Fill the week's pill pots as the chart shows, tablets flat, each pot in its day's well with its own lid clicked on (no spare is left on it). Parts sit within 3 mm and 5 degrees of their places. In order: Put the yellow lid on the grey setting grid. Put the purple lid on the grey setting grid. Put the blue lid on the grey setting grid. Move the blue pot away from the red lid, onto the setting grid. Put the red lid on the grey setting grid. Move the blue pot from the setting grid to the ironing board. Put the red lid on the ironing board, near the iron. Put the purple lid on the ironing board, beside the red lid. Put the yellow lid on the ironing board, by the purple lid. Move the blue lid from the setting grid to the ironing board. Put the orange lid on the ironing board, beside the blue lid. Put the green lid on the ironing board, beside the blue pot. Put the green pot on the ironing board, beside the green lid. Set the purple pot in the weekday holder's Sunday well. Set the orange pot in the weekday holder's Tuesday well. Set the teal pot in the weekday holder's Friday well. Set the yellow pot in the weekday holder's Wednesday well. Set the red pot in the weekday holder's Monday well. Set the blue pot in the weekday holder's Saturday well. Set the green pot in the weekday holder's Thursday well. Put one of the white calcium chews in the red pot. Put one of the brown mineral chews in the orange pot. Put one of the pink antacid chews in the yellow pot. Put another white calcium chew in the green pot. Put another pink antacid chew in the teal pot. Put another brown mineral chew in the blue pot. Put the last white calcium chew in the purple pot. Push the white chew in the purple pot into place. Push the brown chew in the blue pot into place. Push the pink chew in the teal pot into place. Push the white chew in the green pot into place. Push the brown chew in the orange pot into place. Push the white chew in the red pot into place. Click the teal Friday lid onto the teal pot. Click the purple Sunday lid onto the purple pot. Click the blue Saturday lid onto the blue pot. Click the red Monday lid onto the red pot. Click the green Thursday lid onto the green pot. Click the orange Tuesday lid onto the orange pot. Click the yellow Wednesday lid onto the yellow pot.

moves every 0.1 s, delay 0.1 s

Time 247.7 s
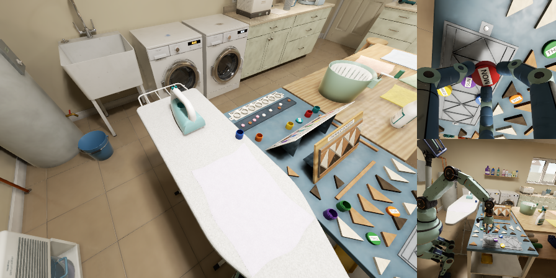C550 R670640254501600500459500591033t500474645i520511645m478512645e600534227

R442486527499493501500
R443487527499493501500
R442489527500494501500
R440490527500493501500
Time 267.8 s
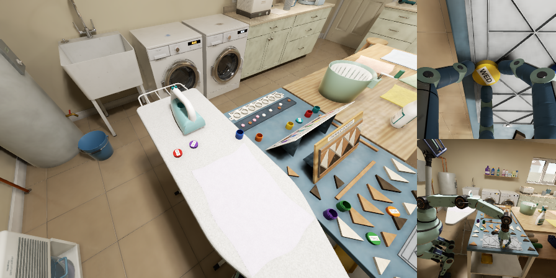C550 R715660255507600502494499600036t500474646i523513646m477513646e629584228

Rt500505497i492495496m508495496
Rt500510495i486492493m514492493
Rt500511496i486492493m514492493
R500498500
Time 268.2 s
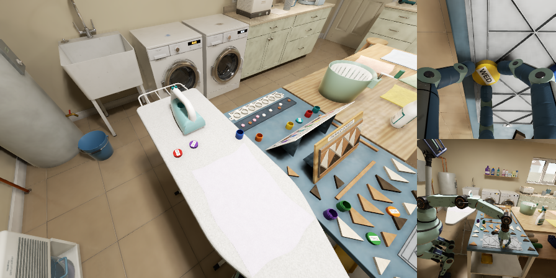C550 R715660255507600502494499600033t500475645i521512645m479512645e629584228

R499488500
R495476502500499500500
R483468506500497501500i488491494m510495496
R470466512500494501500
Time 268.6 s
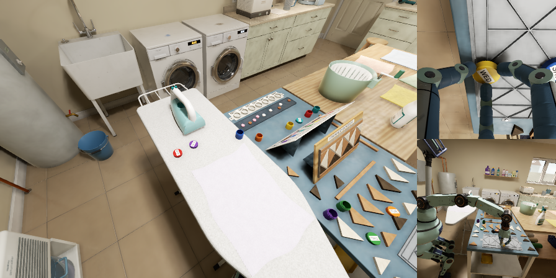C550 R713653255507600502493499600030t500476645i520513645m481510644e626574228

R457468517500491500500
R449474519500490501500
R445479521500489501500
R444483521499488501500
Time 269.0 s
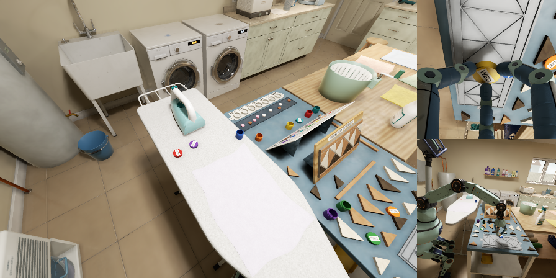C550 R694641263507600503479498598030t500476645i520512645m481510645e611548232

R444485521499488502500i489490494
R443487522499488502500
R443489523499489501500
R443490523500489501500
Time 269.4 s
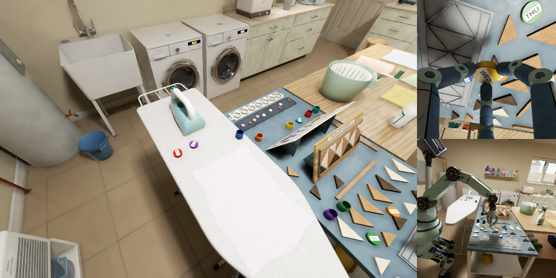C550 R669634272506600503462499592030t500476645i520512645m481511645e595533234

R443491522500488502500
R443493522499488502500
R443494523499488502500
R443494523500488502500
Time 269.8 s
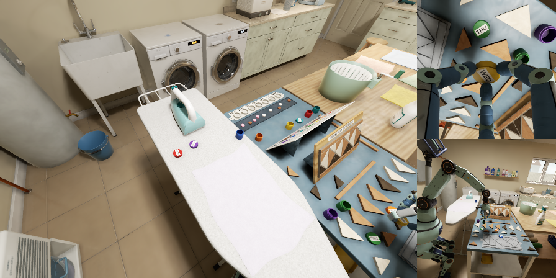C550 R643631282504600503446500584030t500476645i520512645m481511645e581524233

R442494523500488501500
R442495523499488501500i489490494
R442496523499488501500
R442496523500488501500
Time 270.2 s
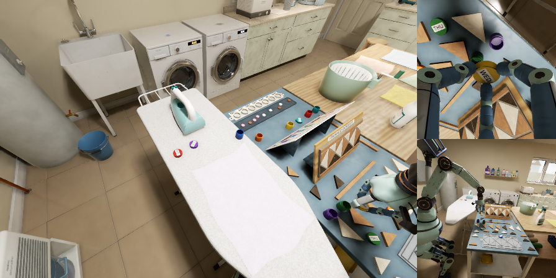C550 R617628292503600503432500573030t500476645i520512645m481511645e569519233

R442497523500488502500
R442497523499488502500
R443498523499488501500
R443499523500489501500
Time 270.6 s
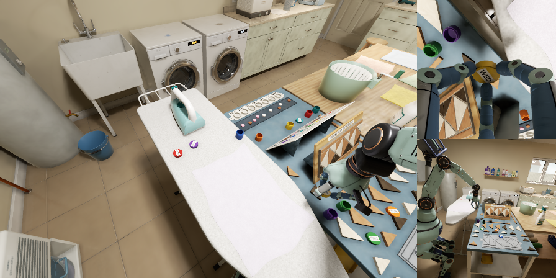C550 R592627302502600502419501559030t500476645i521511645m481511645e562517234

R441499523500488501500
R442499523500488501500
R441500524500488501500t500510496i490490494
R443501523499489502500
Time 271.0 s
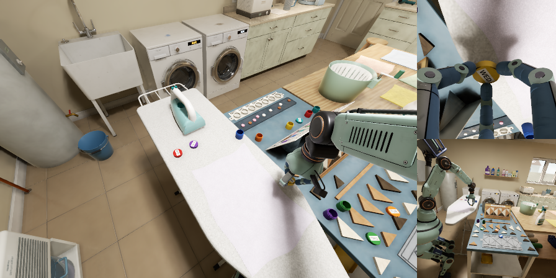C550 R566627312502600502410501543030t500476645i521511645m482511645e556518239

R443501523499488502500
R442502524500488501500
R441503523500488501500
R442504522500488501500
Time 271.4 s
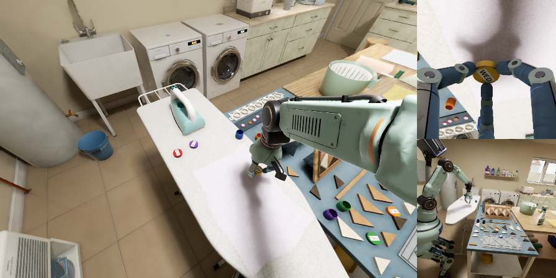C550 R540627322501600501404501527030t500476645i521511645m482511645e548523248

R442504523500488501500
R442505523500489501500
R442507523500489501500
R444510522500488500500
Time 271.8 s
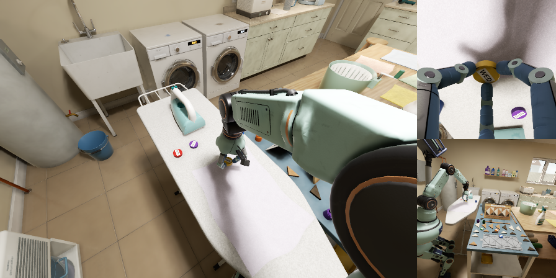C550 R514629332500600500400500509030t500476645i521511645m482511645e536531258

R452512519500490500500
R461514515500492501500
R478516509
R492516503501498501500t500508497i491493496m506495497
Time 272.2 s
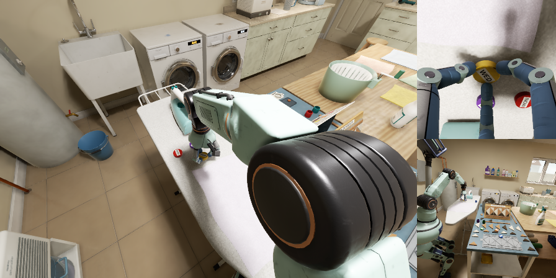C550 R494634339501600499400501495030t500476645i521511645m482511645e526541266

R499509501t500503499i497498499m502498499
R501504500500500500500t500499500i500501500m499501501
Rt500497500i502502500m497502501
Rt500496500i504502500m495503501
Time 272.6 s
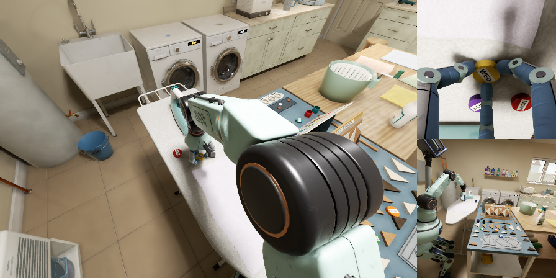C550 R493637340500600500400500494032t500474646i523512645m482511644e526542267

Rt500491500i507505500m487507502
Rt500493501i506505501m485508503
Rm486507502
Rm496502501
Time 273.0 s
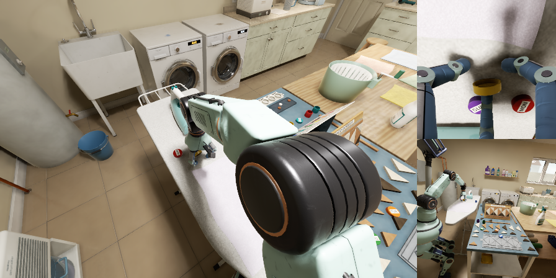C550 R494638340500600500400500494053t500465646i529517646m470518646e526542267

Rm501499500
Rm503498500
hold
hold
